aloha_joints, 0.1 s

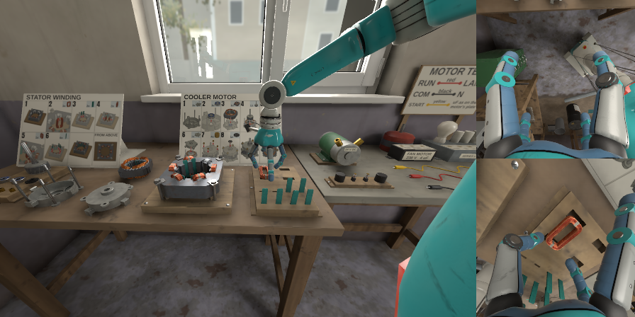R joints 70 78 -96 100 -90 58 -11, 424 -427 45, 0 0 -100, -69 -73 0, 49, tips 0 -32 123, 96 0 108, 0 31 123, -96 0 108. L joints 105 50 -65 83 -70 109 -29, 464 168 419, 0 0 -100, 0 -100 0, 126, tips 0 73 123, 73 0 123, 0 -73 123, -73 0 123. Torso joints 471. Head -41 26. Camera 145 -61 291, 67 -59 -44, -66 -75 0
[1.838, 0.872, -1.128, 1.452, -1.222, 1.905, -0.506, 1.00, 0.000, 0.073, 0.123, 0.073, 0.000, 0.123, 0.000, -0.073, 0.123, -0.073, 0.000, 0.123, 1.226, 1.367, -1.669, 1.744, -1.573, 1.008, -0.190, 0.39, 0.000, -0.032, 0.123, 0.096, 0.000, 0.108, 0.000, 0.031, 0.123, -0.096, 0.000, 0.108, 0.471, -0.721, 0.458]

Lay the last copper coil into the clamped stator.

[1.838, 0.872, -1.128, 1.452, -1.222, 1.905, -0.505, 1.00, 0.000, 0.073, 0.123, 0.073, 0.000, 0.123, 0.000, -0.073, 0.123, -0.073, 0.000, 0.123, 1.199, 1.343, -1.675, 1.722, -1.592, 0.981, -0.185, 0.40, 0.000, -0.032, 0.123, 0.096, 0.000, 0.108, 0.000, 0.032, 0.123, -0.096, 0.000, 0.109, 0.471, -0.721, 0.458]
